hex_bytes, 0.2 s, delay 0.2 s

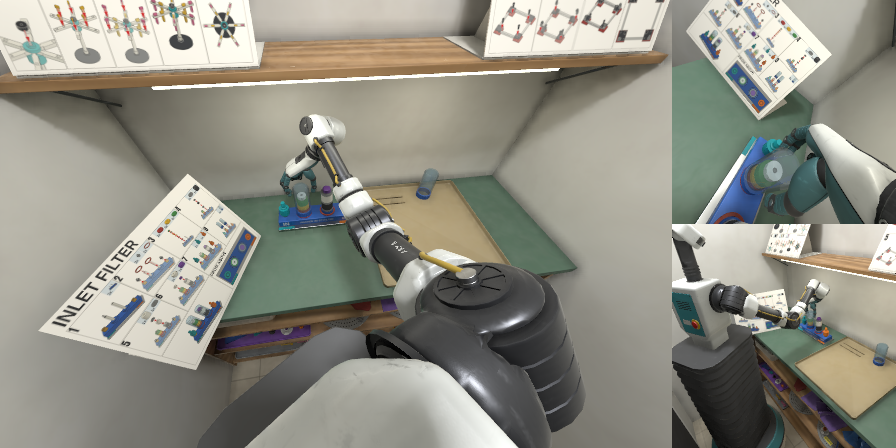R -115 519 570, 1 100 0, -99 1 -13, 64, tips 15 7 124, 24 87 126, 7 86 126, -10 40 66, -22 39 60. Base. Head -38 50. Camera 669, 1 78 63, 100 -1 0

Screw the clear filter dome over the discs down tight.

8087FB7FB800800800546800800800800800800800800800800800800800800800800800800800800
